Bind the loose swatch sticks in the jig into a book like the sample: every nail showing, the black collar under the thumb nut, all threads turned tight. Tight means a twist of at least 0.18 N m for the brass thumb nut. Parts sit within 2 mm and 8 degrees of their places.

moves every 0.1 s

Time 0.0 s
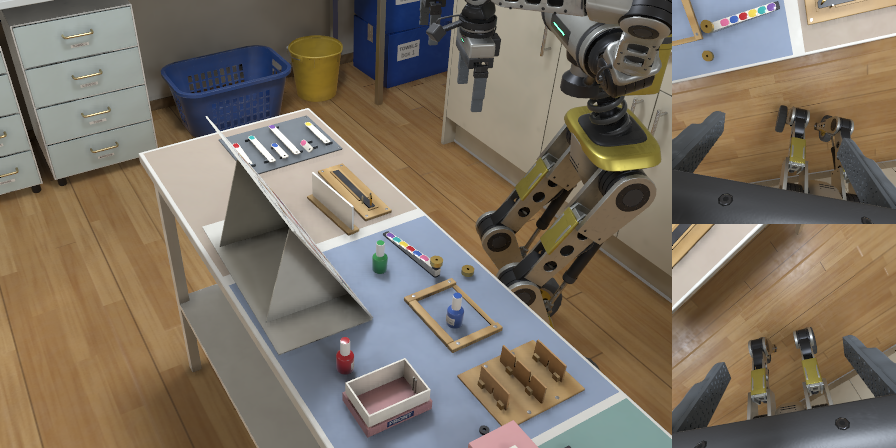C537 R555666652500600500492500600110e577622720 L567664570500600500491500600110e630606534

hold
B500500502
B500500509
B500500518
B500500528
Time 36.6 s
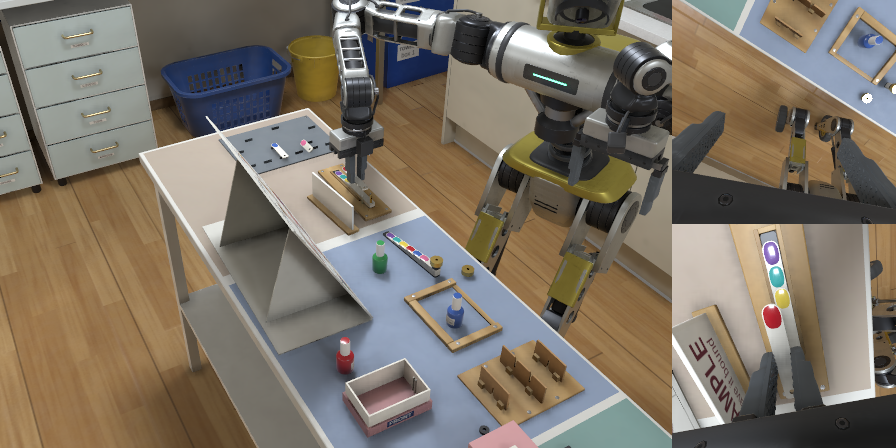C537 R513725586499600501587500549015e510656657 L610664484500600500426500567110e681606500

R514509492
R504504497
R500501499
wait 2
R500501501
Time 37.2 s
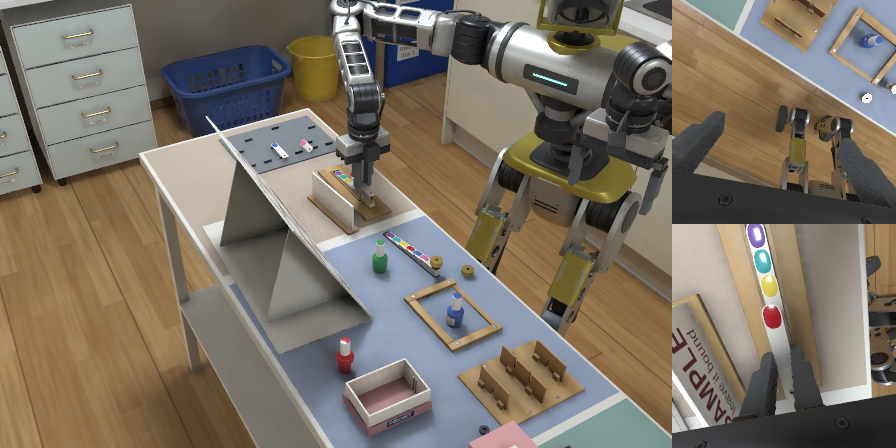C537 R516727585500600501587500549015e508656654 L610664484500600500426500567110e681606500

R500502501
R500504501
R500506501
R500507500
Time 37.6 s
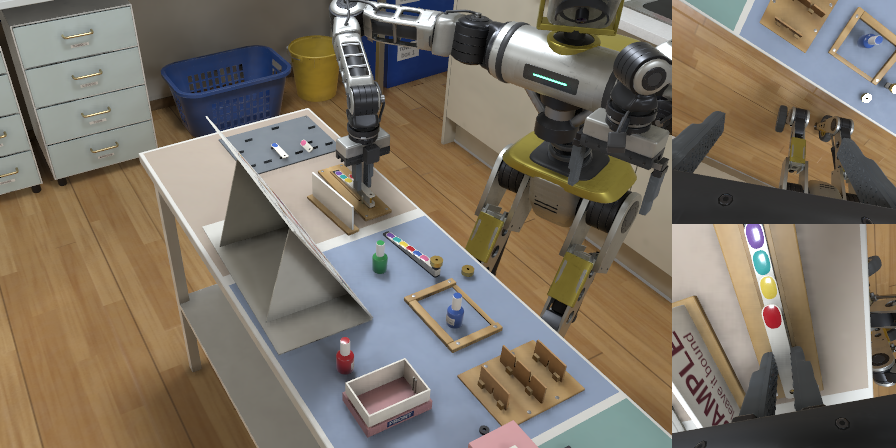C537 R516729585500600501587500549015e508656654 L610664484500600500426500567110e681606500

R500508500
R500508500
R500508500499500500500
R500506500
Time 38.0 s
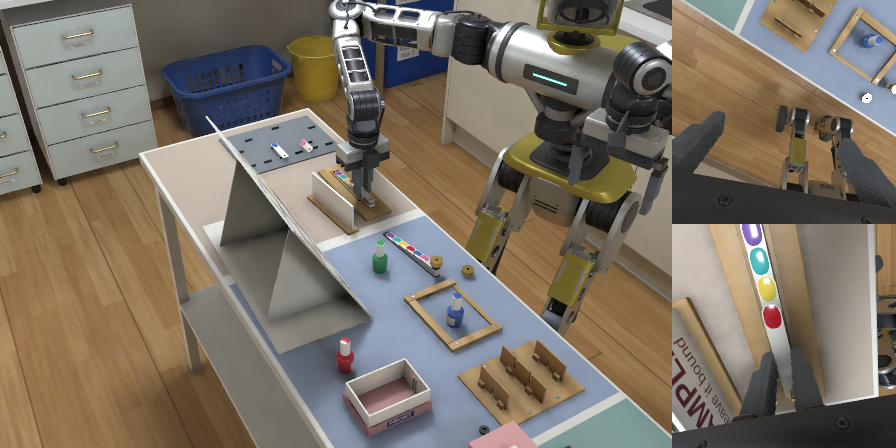C537 R516732585500600500587500549015e508657654 L610664484500600500426500567110e681606500

R500503500
R500501500
hold
hold
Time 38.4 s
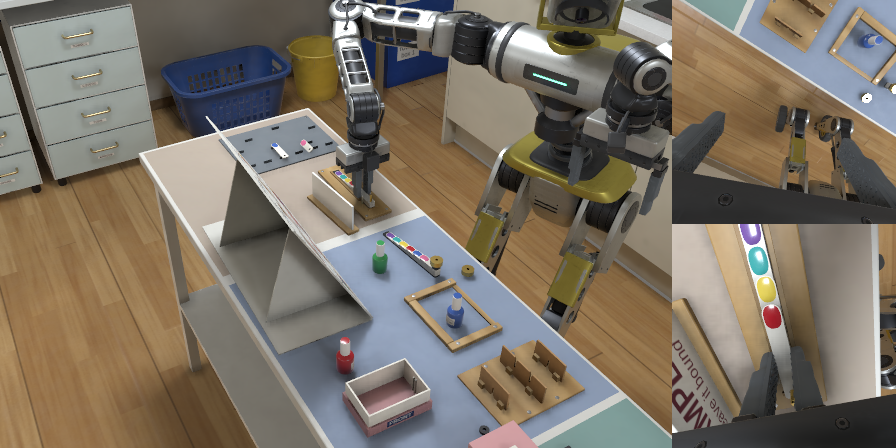C537 R516733585500600500587500549015e508657654 L610664484500600500426500567110e681606500

R500500500500500500513
hold
hold
hold
R499495500
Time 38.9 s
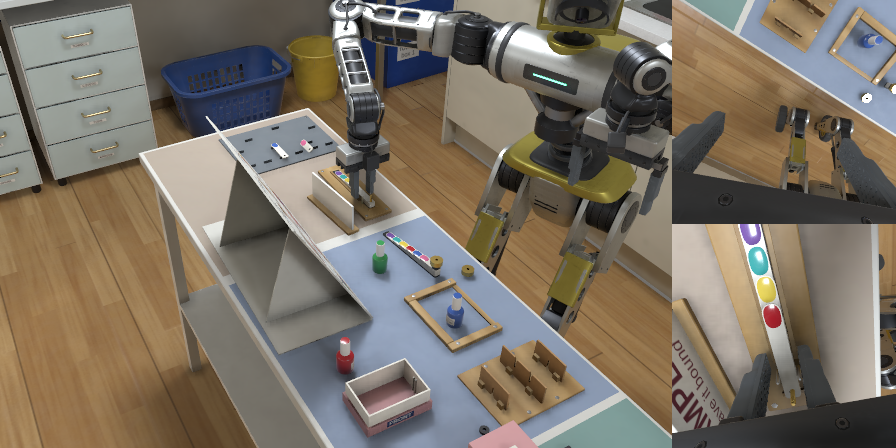C537 R516733585500600500587500549028e508657654 L610664484500600500426500567110e681606500

R498486502
R492479508
R482478518
R472483527
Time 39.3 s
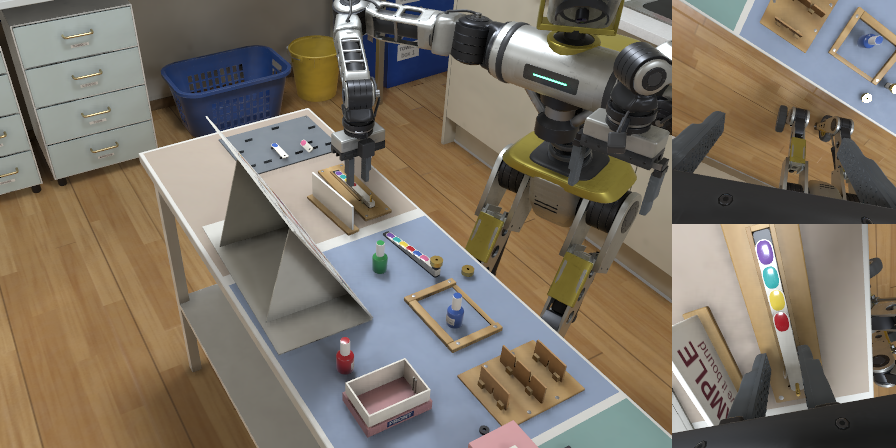C537 R512725589500600500587500549028e511657660 L610664484500600500426500567110e681606500

R466492534
R463499538
R462501538
R462500538
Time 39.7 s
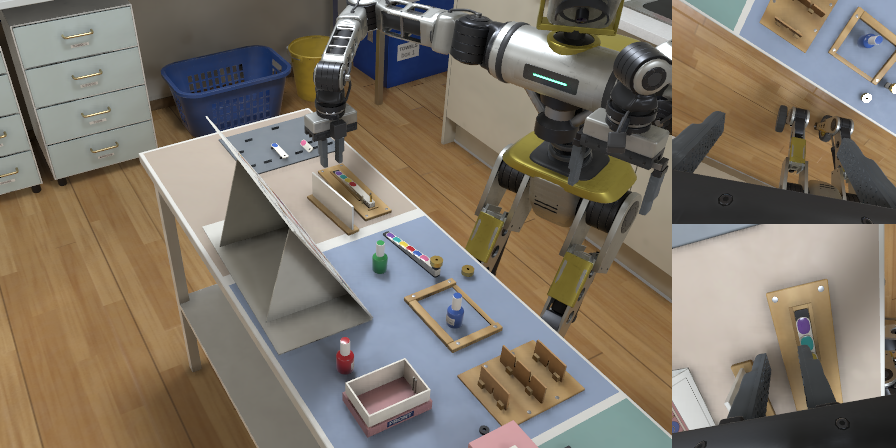C537 R496723604500600500587500549028e520658672 L610664484500600500426500567110e681606500

R462500538
R462500538
R462500538e508504507
R462501538e504504503
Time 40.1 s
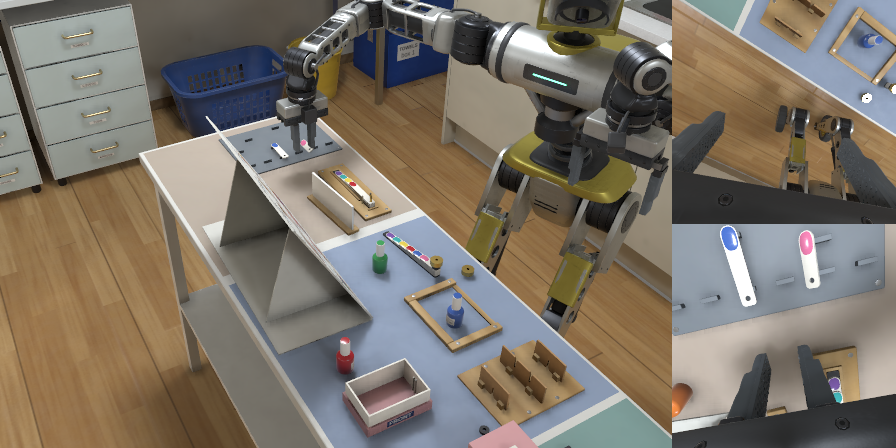C537 R480723621500600500587500549028e524660677 L610664484500600500426500567110e681606500

R462501538e501501500
R467505532e498499497
R475512523e496500495
R485513513
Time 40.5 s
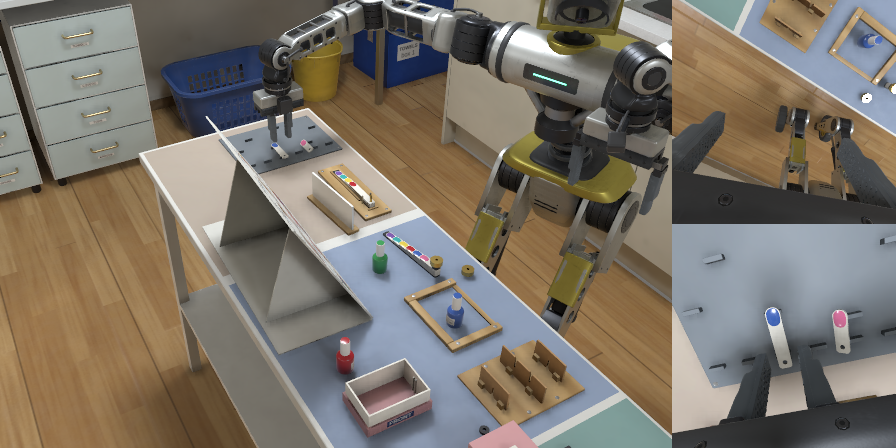C537 R466726635500600500587500549028e524660676 L610664484500600500426500567110e681606500

R494508505
R499503501
hold
hold
hold
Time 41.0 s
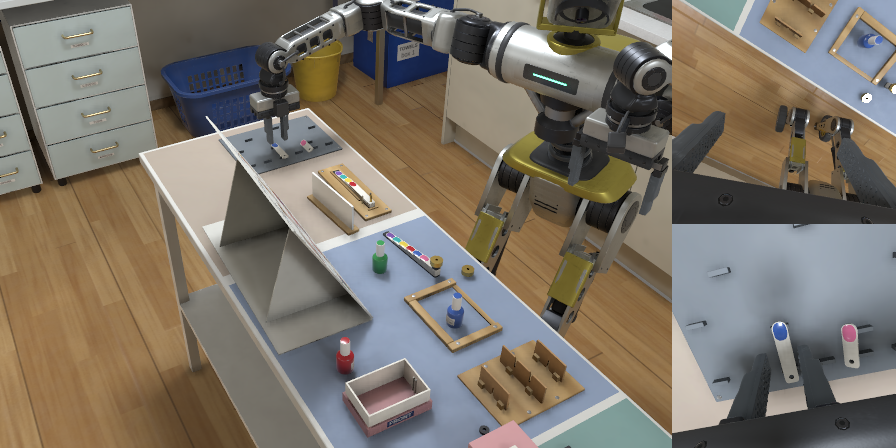C537 R464728636500600500587500549028e523660676 L610664484500600500426500567110e681606500

R500506500
R500513499
R501515499
R501513500
